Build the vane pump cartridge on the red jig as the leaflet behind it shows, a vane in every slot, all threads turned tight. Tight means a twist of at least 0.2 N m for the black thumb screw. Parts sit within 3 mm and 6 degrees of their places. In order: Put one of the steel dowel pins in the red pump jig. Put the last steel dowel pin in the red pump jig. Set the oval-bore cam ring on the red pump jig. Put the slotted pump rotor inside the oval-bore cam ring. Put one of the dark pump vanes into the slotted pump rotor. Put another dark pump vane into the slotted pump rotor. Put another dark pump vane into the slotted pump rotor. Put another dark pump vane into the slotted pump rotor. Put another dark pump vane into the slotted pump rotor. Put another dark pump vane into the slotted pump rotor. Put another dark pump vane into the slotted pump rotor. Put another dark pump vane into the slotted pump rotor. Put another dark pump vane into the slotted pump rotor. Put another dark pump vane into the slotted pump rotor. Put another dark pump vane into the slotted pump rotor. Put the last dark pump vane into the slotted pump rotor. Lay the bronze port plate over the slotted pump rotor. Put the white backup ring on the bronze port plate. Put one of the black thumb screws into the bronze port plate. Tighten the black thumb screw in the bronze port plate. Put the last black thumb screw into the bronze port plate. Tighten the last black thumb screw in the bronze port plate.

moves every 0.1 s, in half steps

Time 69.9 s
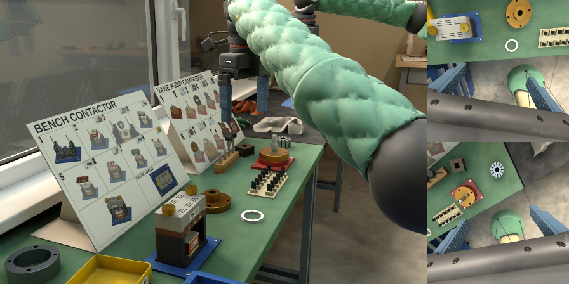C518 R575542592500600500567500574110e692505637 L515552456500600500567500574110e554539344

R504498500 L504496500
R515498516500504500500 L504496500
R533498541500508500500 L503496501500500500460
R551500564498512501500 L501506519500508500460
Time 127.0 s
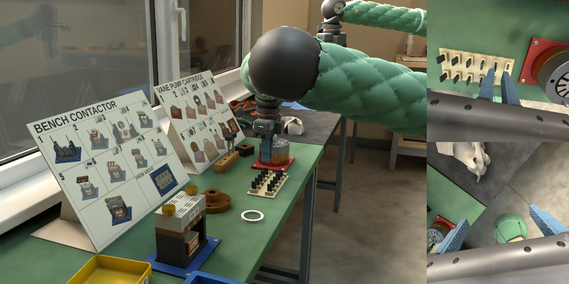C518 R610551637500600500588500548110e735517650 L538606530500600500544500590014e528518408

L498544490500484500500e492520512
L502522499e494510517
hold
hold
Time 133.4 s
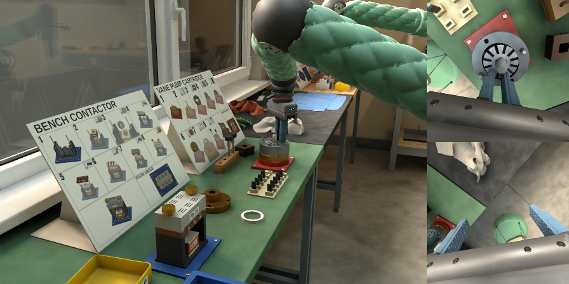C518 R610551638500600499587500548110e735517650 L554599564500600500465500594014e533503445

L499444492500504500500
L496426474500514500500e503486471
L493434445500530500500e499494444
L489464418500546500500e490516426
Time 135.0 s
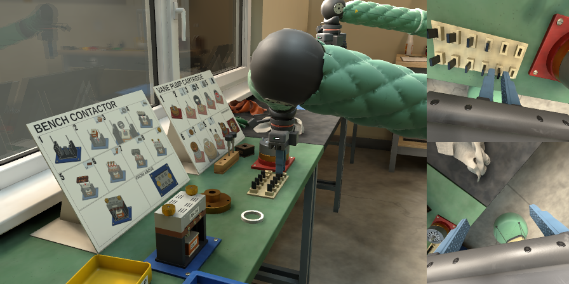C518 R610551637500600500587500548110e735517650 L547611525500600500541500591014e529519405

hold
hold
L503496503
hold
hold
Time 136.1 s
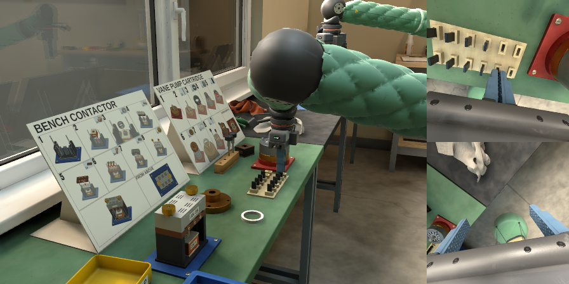C518 R610551637500600499587500548110e735517650 L548611526500600500541500591003e529519406

hold
L502478499
L503446501500498500500
L506416515500496500500e509466516
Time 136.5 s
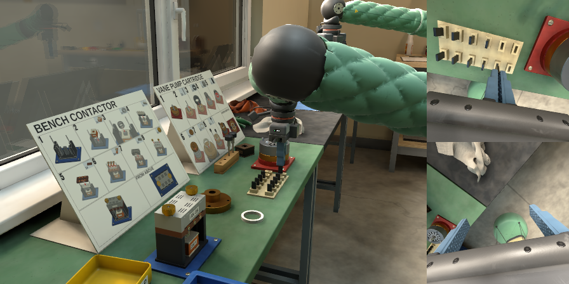C518 R610551637500600499587500548110e735517650 L548603526500600500540500591003e530518405

L510402541500492500500e509452544
L513408570500486500500e507450577
L519426596500480500500e505452605
L521458608500476500500e506462623
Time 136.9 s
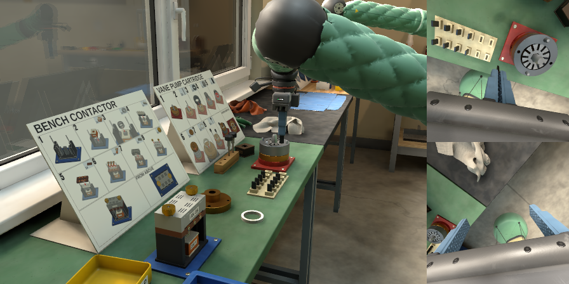C518 R610551638500600499588500548110e735517650 L551586543500600500529500596003e532506418

L523490611500476500500e504476630
L518514594501480502500e503494615
L511532556503488501500e498510576
L505534524502494499500
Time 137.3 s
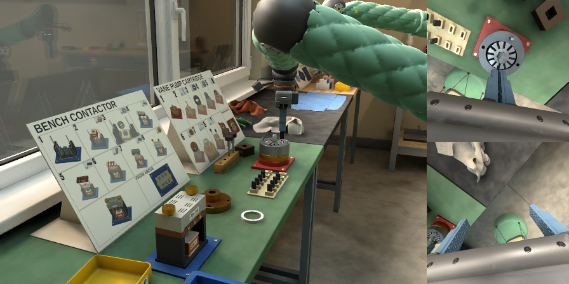C518 R610552638500600499587501548110e735517650 L554591561500600499517501599003e533503439

L501514504
hold
hold
hold
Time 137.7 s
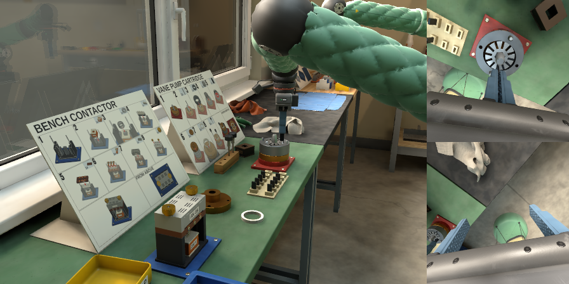C518 R611551638500600499588500548110e735517650 L554591561500600500517500599003e533503440

hold
hold
L500498494
hold
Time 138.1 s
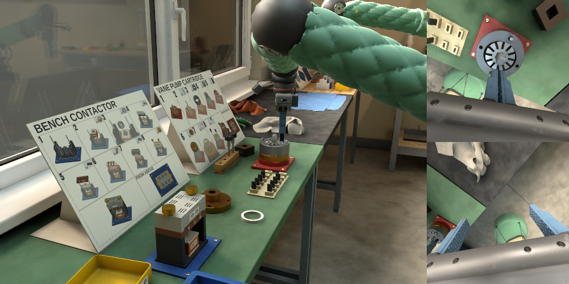C518 R610552638500600499587500548110e735517650 L554592561500600500517500599003e533503440

hold
hold
hold
L499500498
L499504498
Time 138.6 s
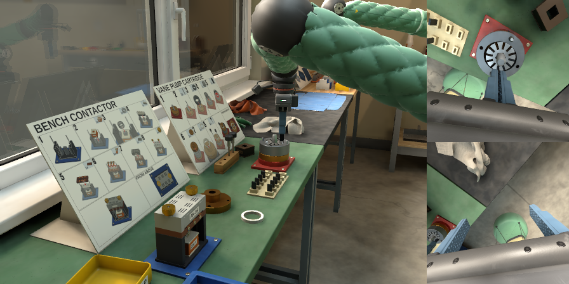C518 R610551638500600499587500548110e735517650 L554592561500600500517500599003e533504440

L499506498
L501508497
L501508497
L501508497
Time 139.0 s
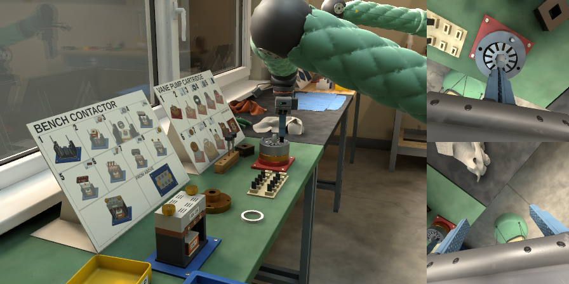C518 R610552638500600499587500548110e735517650 L554594561500600500517500599003e532505440

L501508497
L501508497
L499508498
L499508498
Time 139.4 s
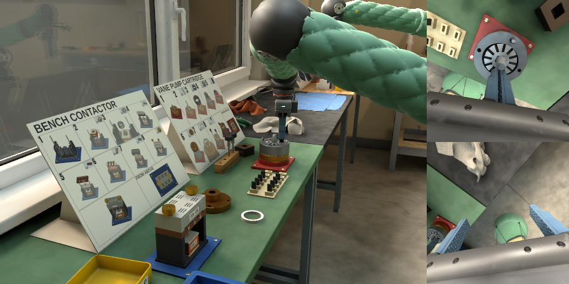C518 R610551638500600499587500548110e735517650 L554597561500600500517500599003e532506441

L501508497
L501508497
L501508497
L501508497
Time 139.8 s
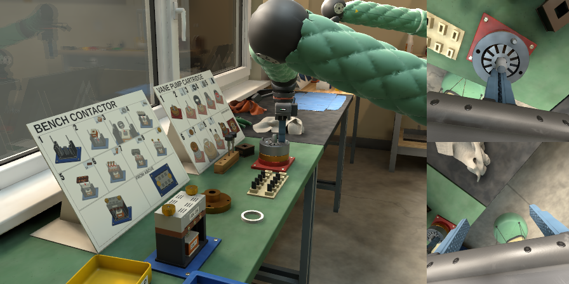C518 R610551638500600499587500548110e735517650 L554599561500600499517500599003e531507441

hold
hold
L499498498501500502511
hold
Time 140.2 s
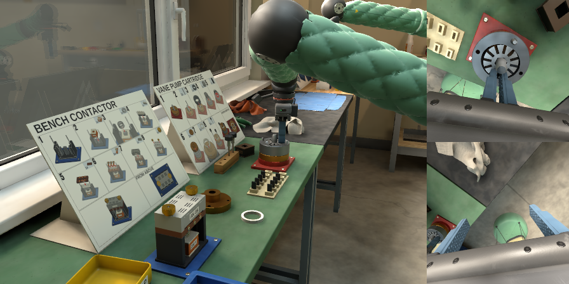C518 R610551638500600499587500548110e735517650 L554599561500600500517500599014e531507441

hold
hold
L501494497
L498462494e504490500
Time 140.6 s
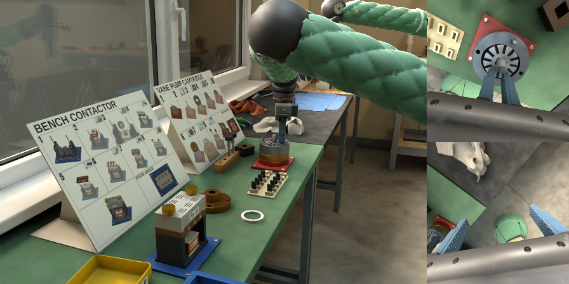C518 R610552638500600499587500548110e735517650 L554599560500600500517500599014e531507441

L494428485500502500500e509478484
L482424460500508500500e504486455
L469446433500514500500e497504432
L456488412500516500500e488528416
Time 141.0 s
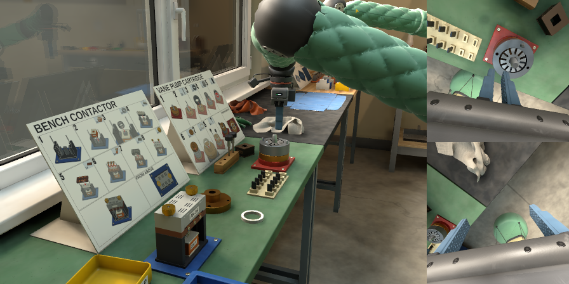C518 R611551638500600499587501548110e735517650 L549585550499600500524500597014e533503430

L450528401499518498500e486542411
L448554402499518498500
L456566410500518500500
L463572424500516500500e490554444
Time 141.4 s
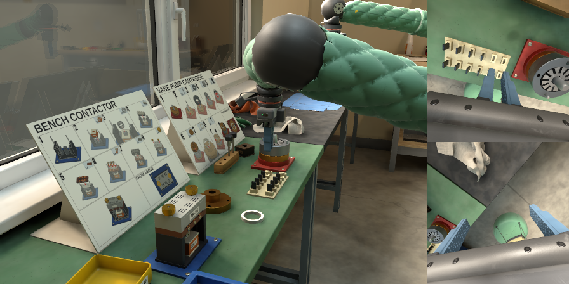C518 R610551637500600499588500548110e735517650 L538598530500600500537500593014e530514409

L470572436498512501500e492548458
L483560464e487550479
L496544489501502502500e485552500
L499524498e488534509
